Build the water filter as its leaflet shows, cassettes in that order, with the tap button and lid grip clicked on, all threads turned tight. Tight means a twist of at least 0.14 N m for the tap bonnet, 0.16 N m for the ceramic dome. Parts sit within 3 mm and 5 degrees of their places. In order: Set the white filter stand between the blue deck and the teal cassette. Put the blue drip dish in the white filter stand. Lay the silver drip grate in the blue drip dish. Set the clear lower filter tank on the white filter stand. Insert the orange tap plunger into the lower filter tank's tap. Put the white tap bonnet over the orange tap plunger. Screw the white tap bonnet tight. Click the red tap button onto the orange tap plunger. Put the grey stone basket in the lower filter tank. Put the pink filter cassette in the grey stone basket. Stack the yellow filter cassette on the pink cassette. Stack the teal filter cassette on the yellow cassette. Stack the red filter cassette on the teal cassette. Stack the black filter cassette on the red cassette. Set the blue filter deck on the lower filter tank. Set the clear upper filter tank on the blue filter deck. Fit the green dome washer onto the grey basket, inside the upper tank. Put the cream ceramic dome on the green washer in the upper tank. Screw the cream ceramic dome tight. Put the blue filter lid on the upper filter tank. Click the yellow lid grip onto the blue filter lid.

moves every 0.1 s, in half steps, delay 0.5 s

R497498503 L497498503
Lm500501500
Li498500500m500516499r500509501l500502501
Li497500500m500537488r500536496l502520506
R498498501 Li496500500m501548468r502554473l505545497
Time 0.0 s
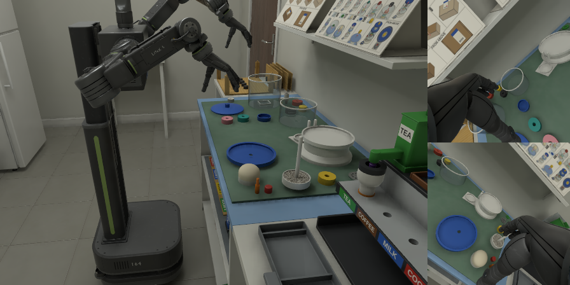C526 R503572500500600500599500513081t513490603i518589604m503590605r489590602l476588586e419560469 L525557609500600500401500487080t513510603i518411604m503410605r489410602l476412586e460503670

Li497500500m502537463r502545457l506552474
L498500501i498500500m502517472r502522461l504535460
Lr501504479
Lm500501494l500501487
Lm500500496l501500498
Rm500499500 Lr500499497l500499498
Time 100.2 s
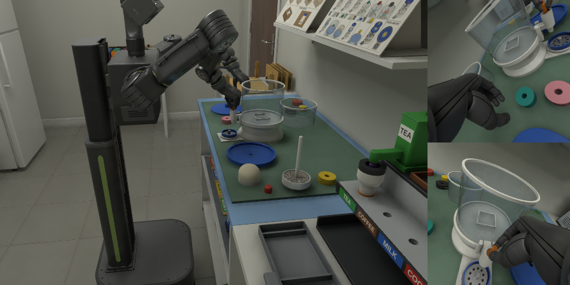C526 R519612570506596527598500478000t513529604i513546606m506537553r491536547l482535543e502529501 L530617634500600500423500564020t512477604i518444605m504445605r490444602l477442592e445567680

Rt500497500m500499504r500499503
Rt500499500m500499507r500498506l500498505
Rl500500503
Rr500500503
Rm500500502r500500503l501500501 Lt500503501i499495501m500503498r500501499
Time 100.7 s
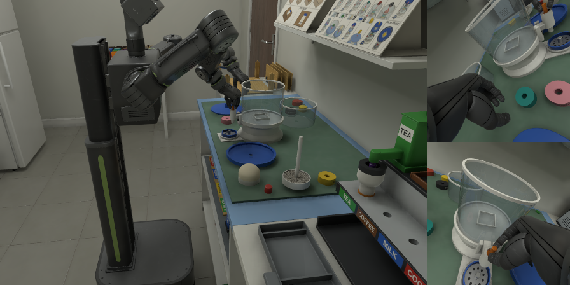C526 R519612571506596527598500478006t513525605i513550606m506537553r491536547l482535543e502529501 L530617634500600500423500564020t512477604i518444605m504445605r490444602l477442592e445567680

Rm500500502r500500502l501500501 Lt500513502i498484502m500513488r500510494l501504499
Lt500525501i496473501m501518473r501520480l504519490
Rm500500502r500500501l500500501 Lt501529498i496472497m501516466r502522462l506526473
Lt501522497m501506471r502512462l505520465
Li498492497m501501483r500502477l501507472
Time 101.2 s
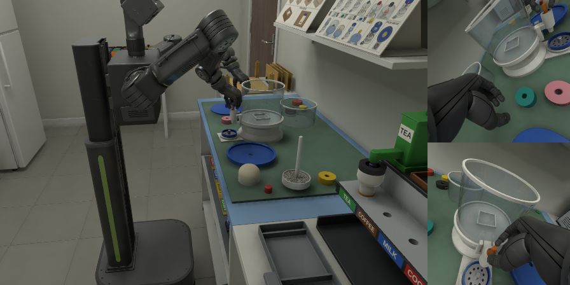C526 R519612571506596527598500478010t513524605i513555605m506536560r492534553l481534548e502529501 L530617634500600500423500564020t512478604i518444605m504445605r490444602l477442592e445567680

Lr500498489l500500483
Lm500500497r500499497l500500495
R499496496 L498500501t500498500i500502500r500500497l500500496
R500480494 L495504516503504497500t500492501i500508500
R500464485497496499500 L491512538508508493500t500487501i500511500l500499498
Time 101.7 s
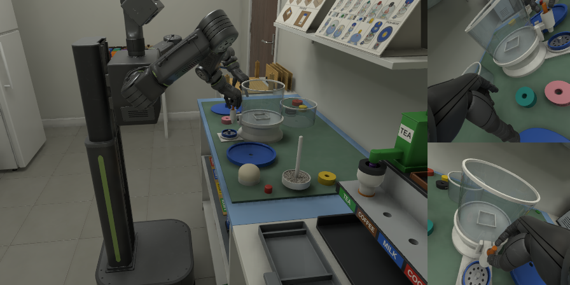C526 R519612571506596527598500478009t513524605i513555605m506536562r492534555l482534549e502529501 L530617634500600500423500564057t513509604i513415605m505464566r492467560l483468558e445567680

R505462461496490499500 L484520564513514490500t500486500
R508470432492482500500 L480528584517518486500t500495501i500499500
R516482403490474501500e475498380 L478534603519522481500t500490500i500507500m500500499r500500499l500500499
R522492382488468502500e467508360 L476540617521524479500t500496500i500502500m500500499r501500500l501500500
R527500372485466500500e463524348 L474542625522526476500t500497499i500502499m500499500r501500500l501500500
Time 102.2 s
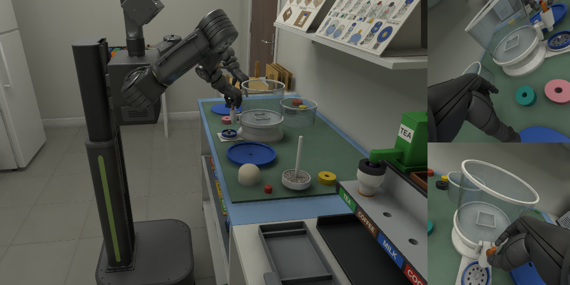C526 R519610570506596527598500478009t513524605i513555605m506536562r492534555l482534549e501528499 L530618636502600501424501565047t513503604i513423606m505464563r491466556l482468550e444568680

R533504370485464500500e466558337 L472542630524526476500t500498500i500502500m500500501r500500501l500500501
R542512372485464498500e468594336 L472542632523526474500t500487499i501514499m500500499r499500498l500500499
R551518375485464498500e466620343 L473544630523526474500t500496500i500505500m500501500r499500500l499500500
R561526378484464497500e459628362 L476540618519524475500t499503500i499497500
R566528381484464497500e452620387 L479536607518522478500i499492500m500500501r500500501l500500501
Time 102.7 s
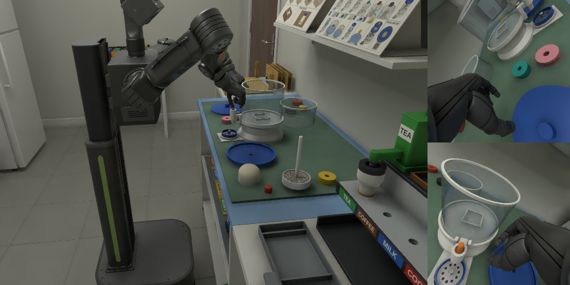C526 R522606552501598521600500495009t513524605i513555605m506536562r492534555l482534549e495528477 L527625657515598511435501576033t513492605i513428606m505463562r492466555l483467550e434573682

R571532384484464495500e452602414 L479528588513518481500
R572532389484466495500 L484522570512514484500t500502500
R568530401486468494500 L488514543
R561528414488472495500 L494506523
R550522432490476495500e484534482
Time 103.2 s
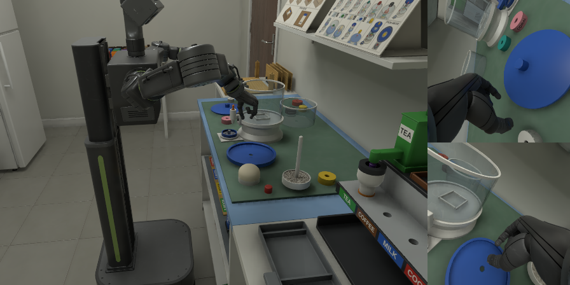C526 R532609528498599512598500520009t513524605i513555605m506536562r492534555l482534549e488549447 L523633681534592520449501586030t513490605i512431605m505464562r491466555l482467550e427576683

R540518446492482496500
R527510464494488495500
hold
hold
R499500498
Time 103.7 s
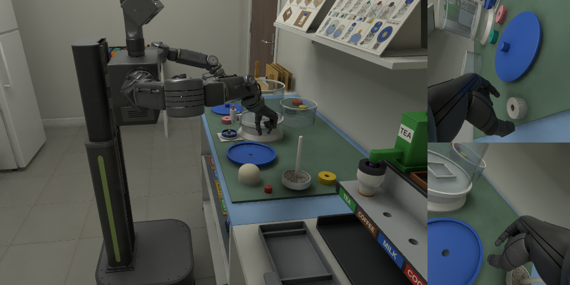C526 R545615509499600502592500540009t513524605i513555605m506536562r492534555l482534549e480560438 L521636691541588522454500589033t512492605i512429605m505464563r491466555l482467550e426576683

R497500499500500500500
hold
hold
hold
hold
R498498501 L499500498
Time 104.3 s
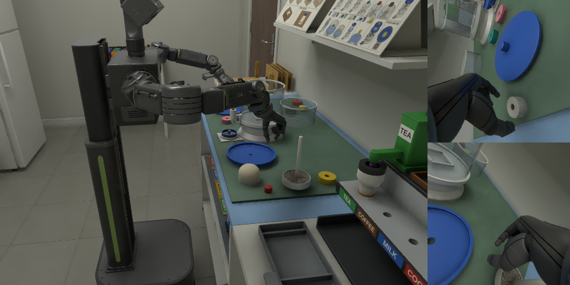C526 R548617505501600500590500545009t513524605i513555605m506536562r492534555l482534549e479563437 L521636691541588522454500589033t512492605i512429605m505464563r491466555l482467550e426577683

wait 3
L499498498
hold
R497500499
hold
L497506499
L497522499
L496534499
L498536501499502498500
L498530501t500494500i500506500
Lt500489500i500511500
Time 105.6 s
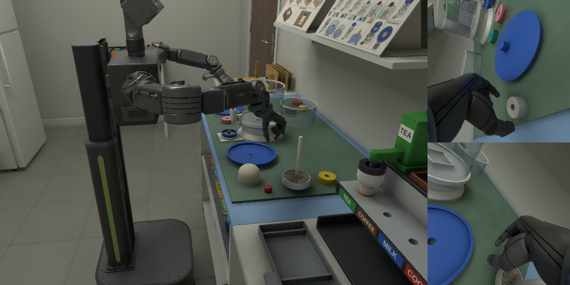C526 R548617505500600500590500544009t513524605i513555605m506536562r492534555l482534549e479563437 L522636691541588522454500589033t512492605i512429605m505464563r491466555l482467550e427577683

L497510499500500500500t500488500i500512500
Lt500489500i500510500
Lt501497499i501504499m500500499l500500499
Lt502492498i502510498m500500498r500500498l501500498
Lt502487496i502515496m500500497
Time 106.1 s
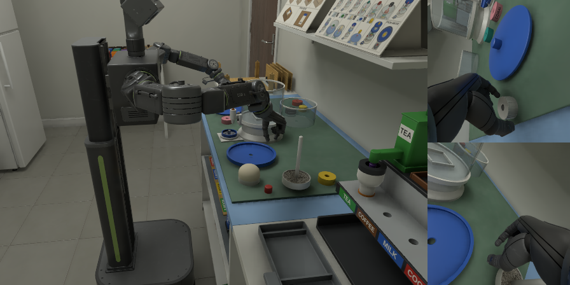C526 R548617505500600500590500544009t513524605i513555605m506536562r492534555l482534549e479563437 L521642691542588521455500589026t512487605i512434605m505464563r491466555l482467550e428577683

Li501513497r500500497l501500498
Lt501485497i501515497m500500497l501500498
L499488496t501485497i502515497m500500497r500500498
L499470490r500500498l500500498
L499452471502502499500m500500497r500500498l500500498
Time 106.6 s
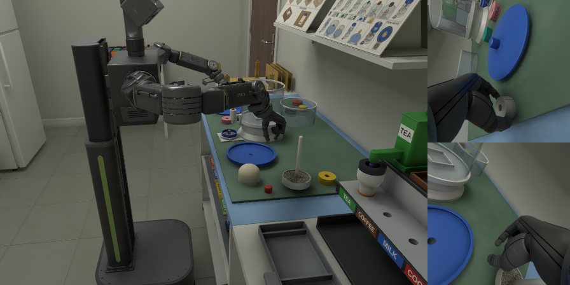C526 R548617505500600500590500544009t513524605i513555605m506536562r492534555l482534549e479563437 L521643691542588521455500589019t513483604i512439605m505464560r492466553l482467548e429577683

L497444442502506499500
L495440411500512500500m500500497r500500498l500500498
L495436389500516500500
L496434373500516500500
L496432367500516500500m500499499r500499498l500499499
L496434365500518500500
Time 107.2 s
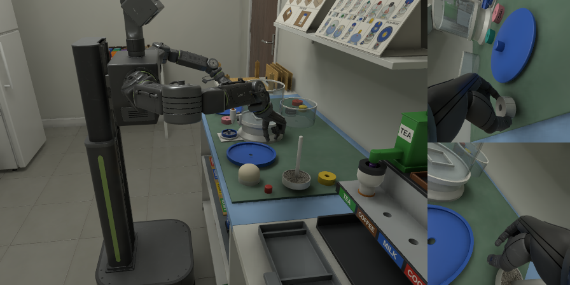C526 R548617505500600500590500544009t513524605i513555605m506536562r492534555l482534549e479563437 L521638687542588521455500589019t513483604i513439605m505464556r492467551l482467546e426577683

L495434363498518501500
L495434363498518501500
L495434363498518501500
L495434363498518501500
Re500500500 L495436363498518501500e552474498
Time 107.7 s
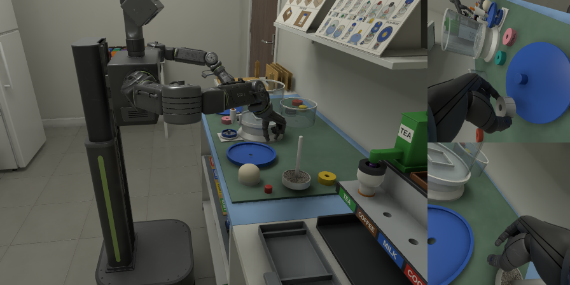C526 R548617505500600500590500544009t513524605i513555605m506536562r492534555l482534549e479563437 L521625664544588517465499594019t513483604i513439605m505463553r492466548l482466544e422576683

L495438363499518498500e561468496
L495442363499518498500e567464494
L494446361499518498500e578462488
L494448359498518501500e588454481
L495454357498518501500
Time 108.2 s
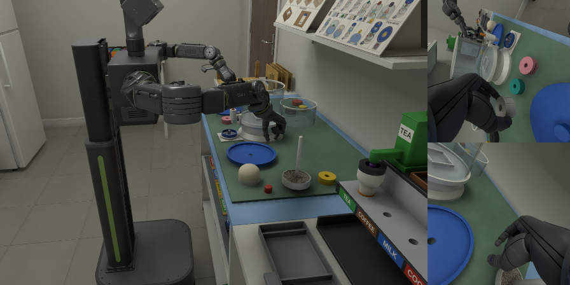C526 R548617505500600500590500544009t513524605i513555605m506536562r492534555l482534549e479563437 L520612637545588512476499597019t512483604i513439605m505463553r492466548l482466544e428574683

L495460355498518501500
L494470353500518500500
L494482353499518498500e611450445
L494496361497518499500e605456440
L494510374497516499500
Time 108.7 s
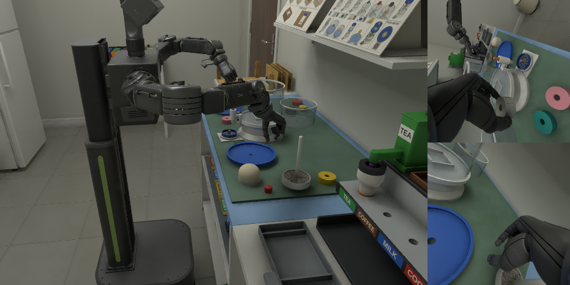C526 R548617505500600500590500544009t513524605i513555605m506536562r492534555l482534549e479563437 L519602610547588506488499599019t512483604i513439605m505463553r492466548l482466544e443565680

L496522399498514501500
L496534426498512501500
L496534453
hold
hold
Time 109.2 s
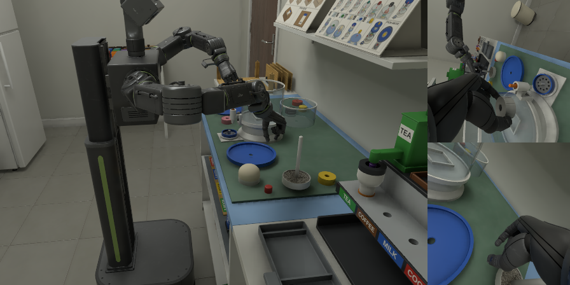C526 R548617505500600500590500544009t513524605i513555605m506536562r492534555l482534549e479563437 L518599582547588501499499600019t512483604i513439605m505463553r492466548l482466544e464556670

hold
hold
L498500501
hold
hold
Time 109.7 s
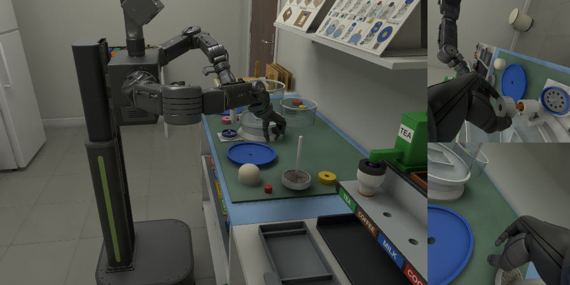C526 R548617505500600500590500544009t513524605i513555605m506536562r492534555l482534549e479563437 L518604572547588498504500600019t512483604i513439605m505463553r492466548l482466544e472556664

hold
L499500503
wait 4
L498502501
L498506501
L498510501
L498512501
L498514501
L498514501
L498514501
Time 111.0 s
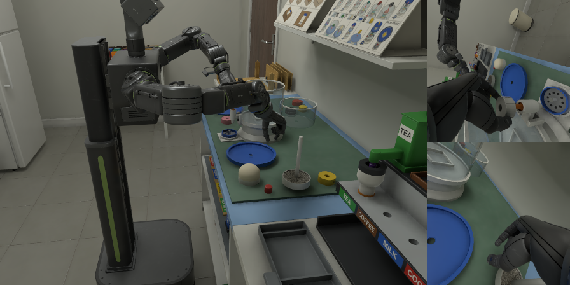C526 R548617505500600500590500544009t513524605i513555605m506536562r492534555l482534549e479563437 L518604572547588498504500600019t512483604i513439605m505463553r492466548l482466544e473556664

L498514501
L498514501
L498514501
L498514501
L498514501
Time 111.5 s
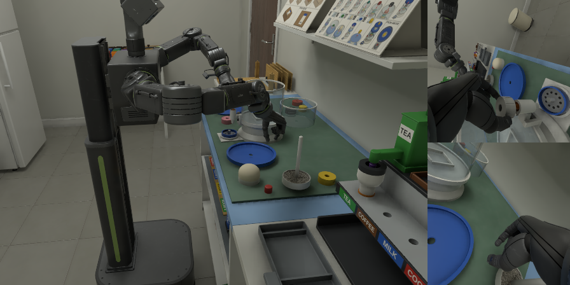C526 R548617505500600500590500544009t513524605i513555605m506536562r492534555l482534549e479563437 L518607572547588498504500600019t512483604i513439605m505463553r492466548l482466544e473558664

L498514501
L498514501
L498514501
L496512501
L496510501
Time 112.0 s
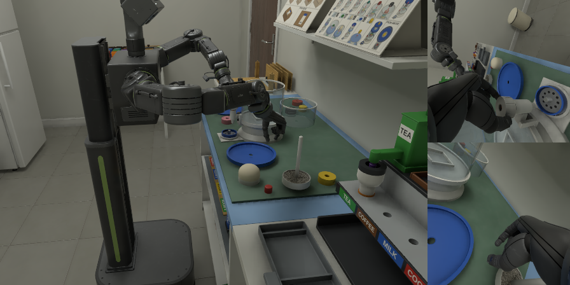C526 R548617505500600500590500544009t513524605i513555605m506536562r492534555l482534549e479563437 L518610572547588498504500600019t512483604i513439605m505463553r492466548l482466544e474559664

Le501496497
L498498501e501498497
Le501498497
hold
hold
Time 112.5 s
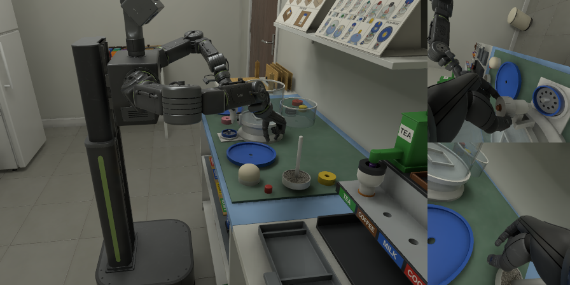C526 R548617505500600500590500544009t513524605i513555605m506536562r492534555l482534549e479563437 L518613572547588498504500600019t512483604i512439605m505463553r492466548l482466544e474561664

L498500501
hold
L498500501500502500500
L499500503502512499500
L499500503502524499500t502486498i502514497m500499499r500499499l500499499
L499500504502540499500
L499500504500554500500
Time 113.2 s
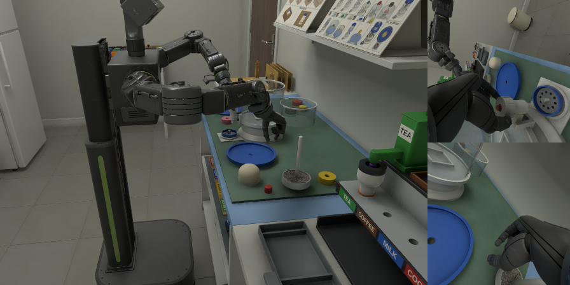C526 R548617505500600500590500544009t513524605i513555605m506536562r492534555l482534549e479563437 L518612572547588498504500600019t512483604i512440605m505463553r492466548l482466544e474560664

L500500506500564500500
L500500506498568501500
L499500504498570501500
L499500503498570501500t501489498i502511498r500499500
L499500503498562501500t500496499i501504499e530530476
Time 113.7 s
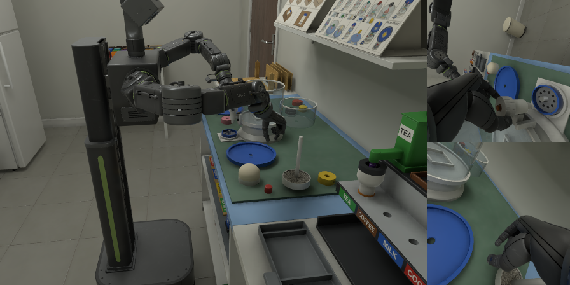C526 R548617504500600500590500544009t513524605i513555605m506536562r492534555l482534549e479563437 L518612572546588491522499598020t513483605i512439605m505462552r492465547l482465543e474562664

L499500503498550501500t500501500i500499500r500501500
L498500501498514501500t500501500i500499500r500501500
L497500499500474500500t500501500i500498500
L495500497502430499500t500502500i500498500e471462522
L495500497502402499500t500503500i500497500
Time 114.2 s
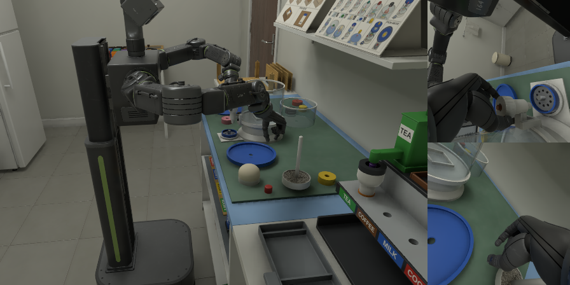C526 R548617505500600500590500544009t513524605i513555605m506536562r492534555l482534549e479563437 L518612572537588471562499578020t513483605i512439605m505462552r492464547l482465543e478570662

L494496495499408498500
L494494494496428499500
L494496495496450499500m500501502r500500501l500500501
L495498497497460499500m500501505r500501503
L495498497498464501500t500499500m500502506r499499504l500501503
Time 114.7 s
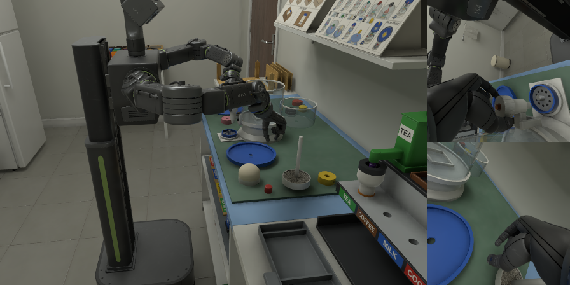C526 R548617505500600500590500545009t513524605i513555605m506536562r492534555l482534549e479563437 L519613572541589480547498588025t513486605i512436605m505462552r492465547l482465543e476567664

L495498497500464500500m500501506r500501505l501503504e507502496
L497498497500462500500m500500505l501502505
L499500496500442500500m500500504r500500502
L501500496500414500500r500500502
L502498493499390498500l500500501e565492434
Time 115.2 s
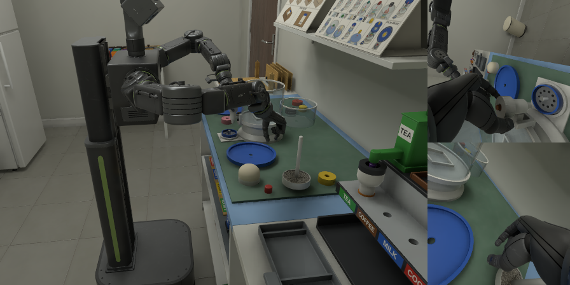C526 R548617505500600500590500544009t513524605i513555605m506536562r492534555l482534549e479563437 L518613572547588496509499600026t513488605i512435605m505463557r492466549l481465544e474559664

L503494491497376497500r500500502l500500501e577452396
L503494491499370496500l500500501e575402357
L504494492499368496500t499499500i500501500e558366329
L505496496501378496500t499495500i500505500e533360322
L504496501503396495500e507374334
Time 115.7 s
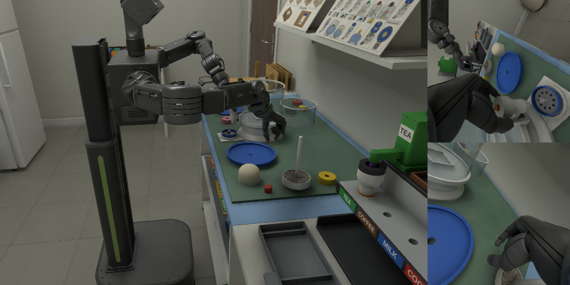C526 R548617505500600500590500544009t513524605i513555605m506536562r492534555l482534549e479563437 L518613572543589518466498594025t513487605i512434605m505464562r492466554l482467549e479560659

L501496504503442495500t500495500i500505500e483398384
L497496505501496497500t501497499e469424447
L496496508500550500500t501492498i501508498m500500498r500500499l500499499e465464528
L492498509500590500500t502487497i502513497m500500497r500500497l501500498
L492498509500614500500t501487497
